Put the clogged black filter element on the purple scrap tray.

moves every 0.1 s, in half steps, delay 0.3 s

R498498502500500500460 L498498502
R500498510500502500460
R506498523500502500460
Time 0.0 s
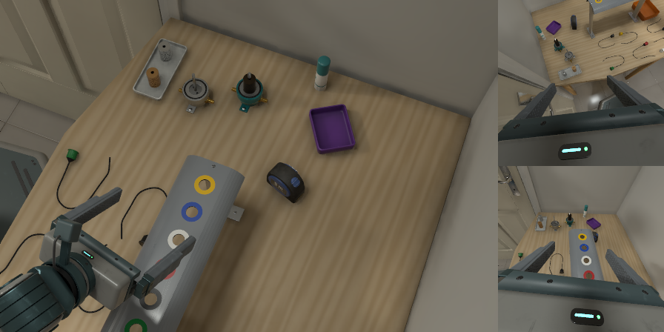C565 R462755347547560565581500442128e368771297 L411749463546581463440498420128e351621518

R515498553498508502468
R525502586498512502500
R532508614497518504500
R535514632497522504500
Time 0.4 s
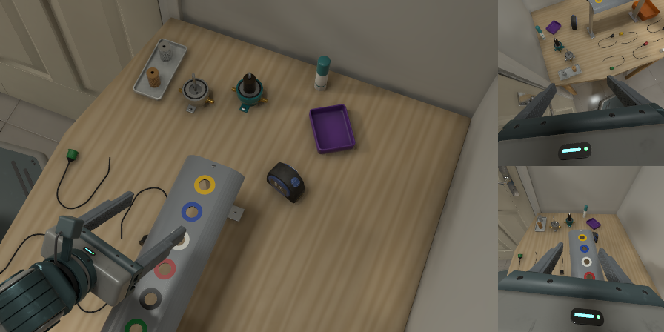C565 R462755349547560564581500441073e368771297 L411749463546581463440498420128e350621518

R535520641497526504500e570500529
R535526645497530504500e582502539
R533532644497532506500e592508553
R531538642497532506500e599516573
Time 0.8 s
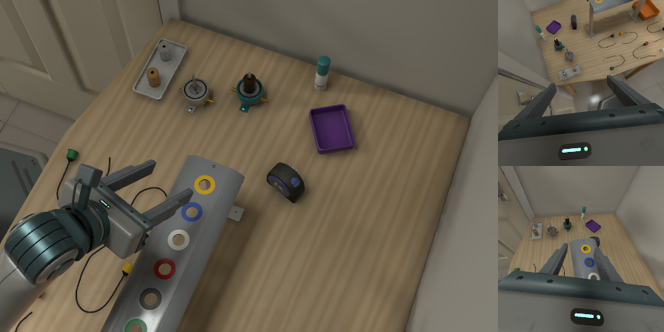C565 R468757366551563559575501434066e374771299 L411749463546581463440498420128e350621518

R529544640497532506500e600528598
R530550638497534506500e596544621
R530558636495534505500e586554642
R530564636495532505500
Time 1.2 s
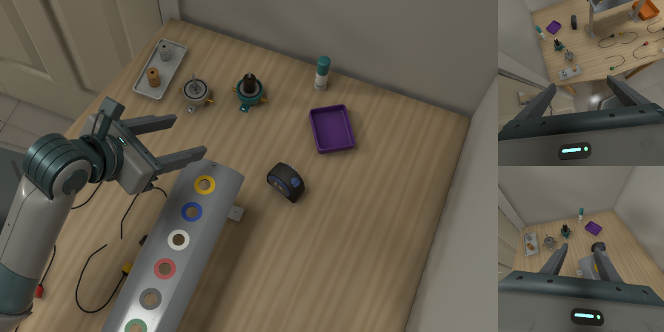C565 R473763388558566548563501422066e388771306 L411749463546581463440498420128e350620518

R531570632495530505500
R532576628495528505500
R535580618497526504500e537530621
R539586609497524504500e549496576 L496498499
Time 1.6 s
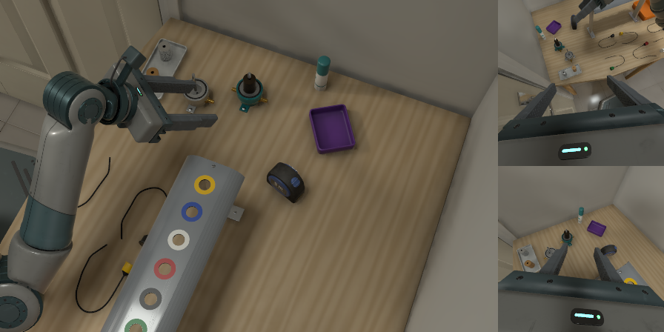C565 R478771406563569537550501413066e402778326 L411749463546581463440498420128e350620518

R545586589498518502500e564458528
R549584568498512502500e565446502
R547570545e552450493
R534548526e532468494
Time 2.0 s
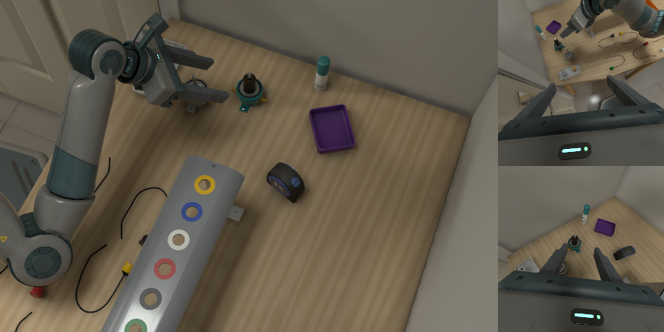C565 R485785427565572524535500406066e409784346 L411749464546581463440498420128e350620517

R520526512e515482495
hold
hold
hold
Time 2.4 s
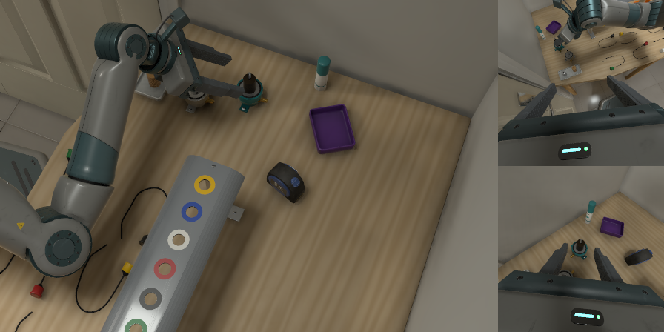C565 R492796434566572521531499405066e417777347 L411749463546581463440498420128e350620517

hold
hold
hold
R496496501
R493494503
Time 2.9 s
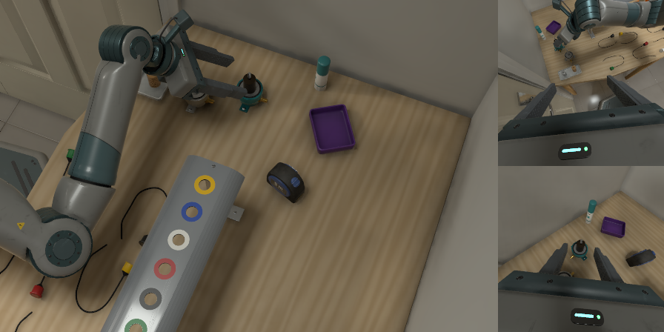C565 R493797435566572522531500405066e418776346 L411749463546581463440498420128e351620517

hold
R496496501
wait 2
R502502502
R509510506e506496501
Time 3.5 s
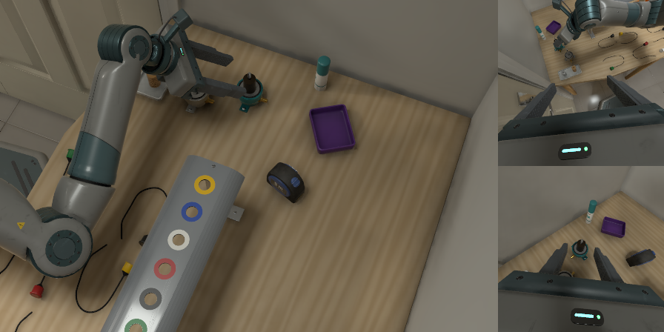C565 R492797435566572522531500405066e418776346 L411749463546581463440498420128e351620517

R519522509e512490502
R528532511500500498500e516486503
R536538513e517484505
R538540515e517486507
R532534512e515488509
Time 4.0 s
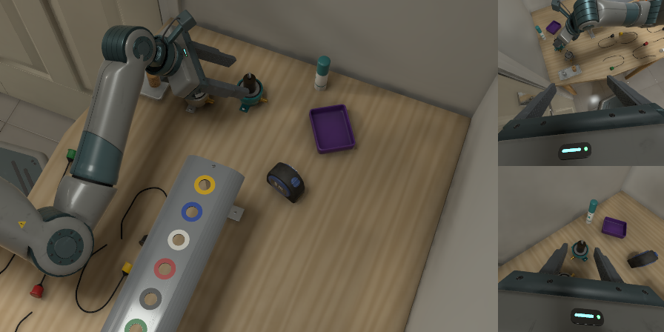C565 R494799436566572521531500405066e418775346 L411749463546581463440498420128e350620517

R523526510e511492508
hold
R506504503
R500500502
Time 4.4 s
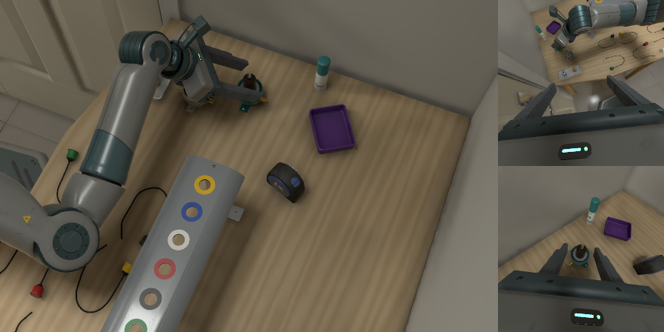C565 R500805437566572521531500405066e421773347 L411749463546581463440498420128e350620517

hold
hold
R498498500500500500460
R498498500500500500460
R498498500500500500460
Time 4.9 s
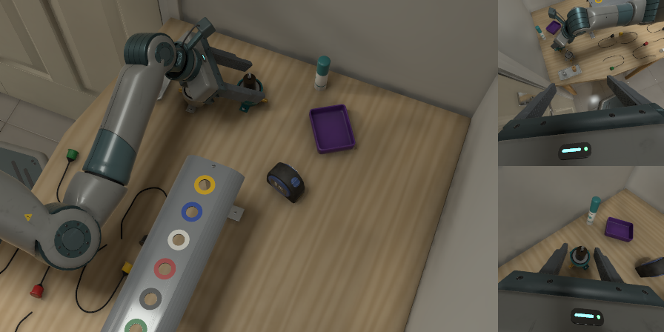C565 R501807438566572522531500405066e422772347 L411749463546581463440498420128e350620517

R496498501500500500474
hold
hold
hold
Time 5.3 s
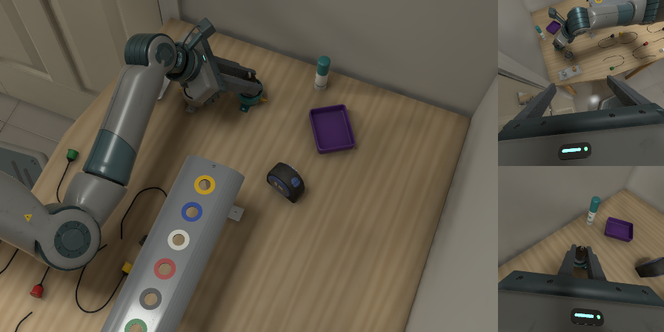C565 R502807438566572522531500405024e422772347 L411749463546581463440498420128e350620517

hold
R496492501 L496494501
R496480501e502484502 L496482501e503488505
R498462502e502466502 L496464501e503470505
R498440502e504448503 L496444501e501452504
R496428501e504440503 L496430501e495440503
R496428501e504438503 L496430501e497440504
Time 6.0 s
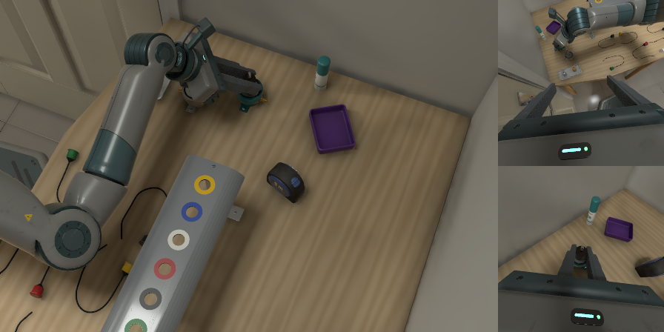C565 R501806438566572521531500405024e422772347 L411749463546581463440498420128e350620518

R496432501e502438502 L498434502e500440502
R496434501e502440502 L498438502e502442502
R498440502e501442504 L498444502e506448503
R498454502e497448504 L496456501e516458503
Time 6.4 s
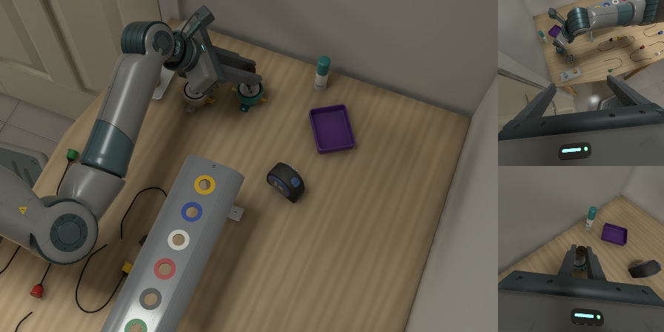C565 R502797438566572522531500405024e422764347 L411739463546581463440498420128e349611518

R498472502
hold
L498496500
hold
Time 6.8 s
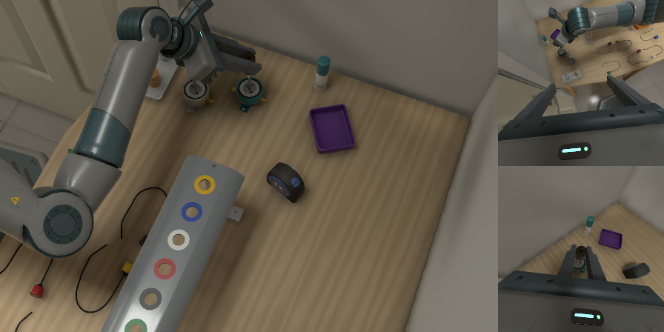C565 R501788438566572522531500405024e422755347 L411730463546581463440498420128e349602518

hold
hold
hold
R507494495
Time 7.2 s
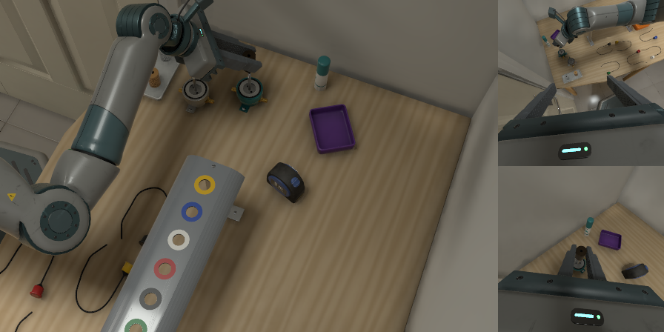C565 R501787438566572522531500405024e422753347 L411729463546581463440498420128e351600517

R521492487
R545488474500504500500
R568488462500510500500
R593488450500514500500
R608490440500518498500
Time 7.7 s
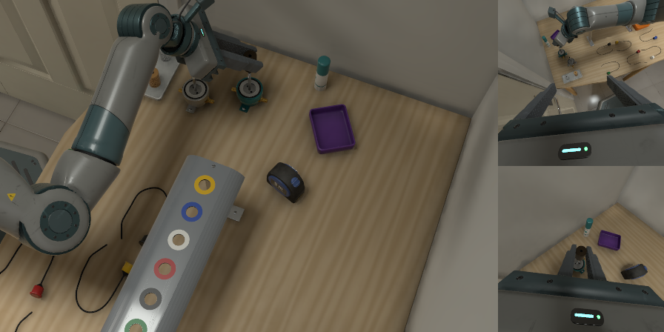C565 R503786437566572522531500405024e422752347 L411729463546581463440498420128e351600517

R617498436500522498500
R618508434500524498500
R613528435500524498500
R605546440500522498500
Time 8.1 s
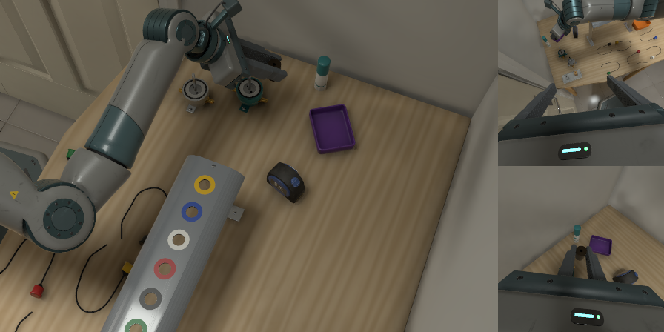C565 R515785431567572518525500403024e425749348 L411729463546581463440498420128e351600517

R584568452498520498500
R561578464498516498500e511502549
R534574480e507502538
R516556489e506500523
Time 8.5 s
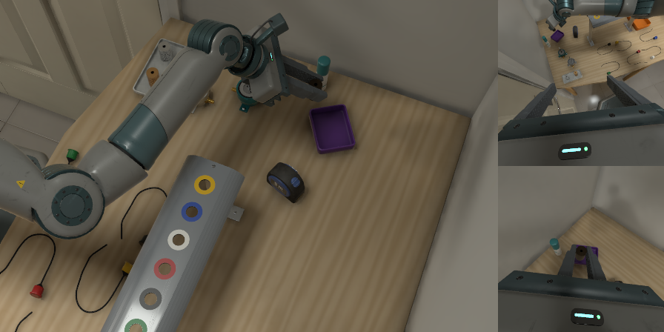C565 R534789421569572510513501401024e429746353 L411729463546581463440498420128e350600517

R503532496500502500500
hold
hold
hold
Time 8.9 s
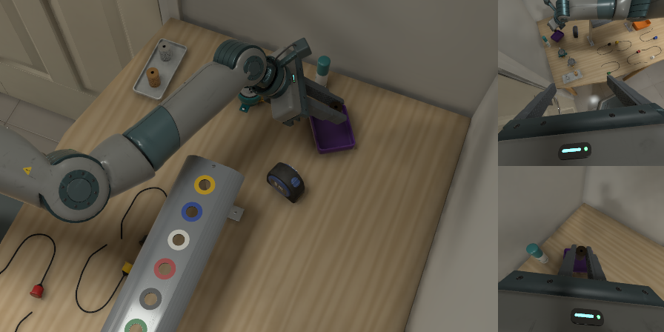C565 R542801416570572504506500400024e430746358 L411729463546581463440498420128e350600517

hold
R498504502
R498512500
R498530500e502500511
R496542499e504500513
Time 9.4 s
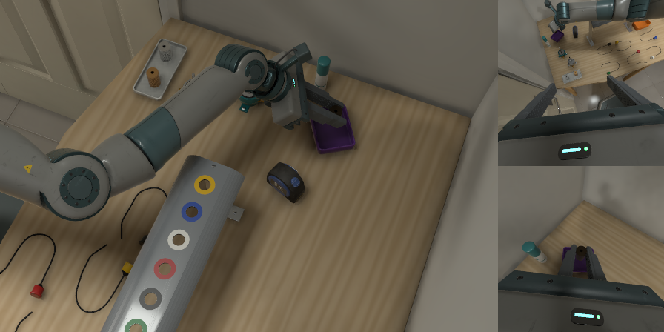C565 R542803416569572504506500400024e430747359 L411729463546581463440498420128e350600517

R498546500e505498515
R496544501e503498515
R496534501e503500515
R496524501e503500515
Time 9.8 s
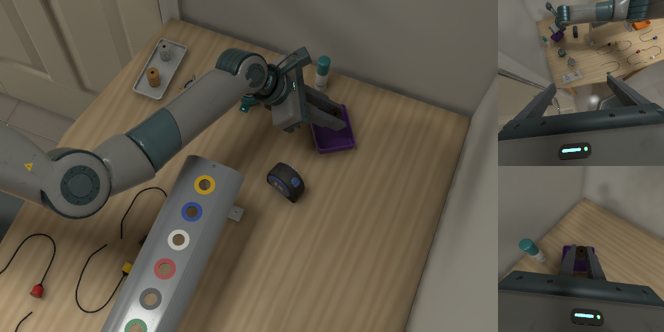C565 R542807416569572504506500400024e430747359 L411729463546581463440498420128e350600517

hold
R498504500
hold
hold
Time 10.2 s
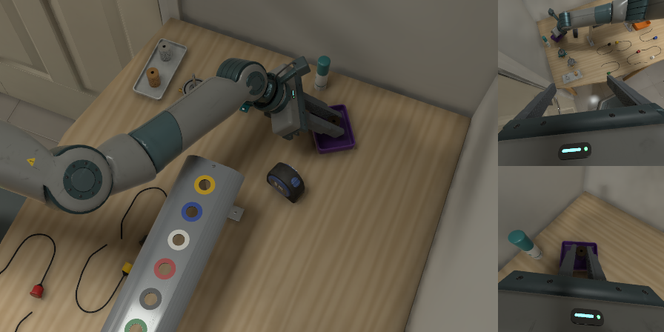C565 R542814416569572504506500400024e430747361 L411729463546581463440498420128e350600517

hold
R496500499500500500532
hold
hold
hold
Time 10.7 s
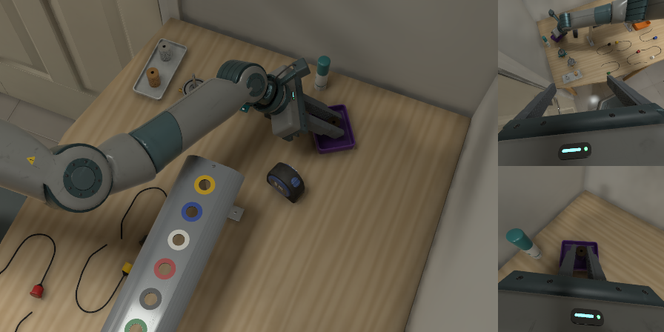C565 R542814416570572504506500400024e430747361 L411729463546581463440498420128e350600517

R498494502
hold
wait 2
R494486501
R490472500
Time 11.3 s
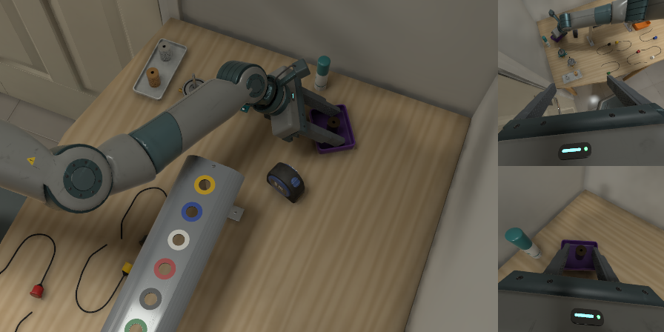C565 R542814416569572504506500400056e430747361 L411729463546581463440498420128e350600517

R480446498
R472422499
R462402499
R454390498
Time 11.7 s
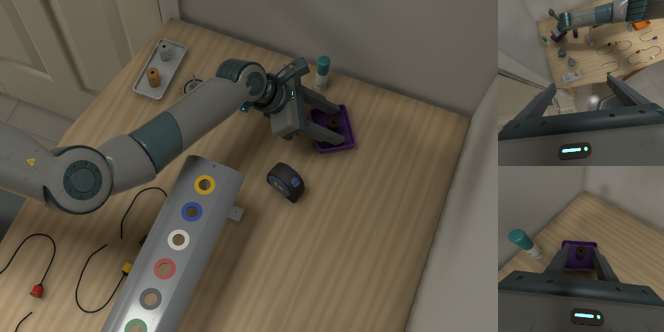C565 R542813416569572504506500400056e430747360 L411729463546581463440498420128e350600517

R447390499
R448396497
R456416498
R468438498
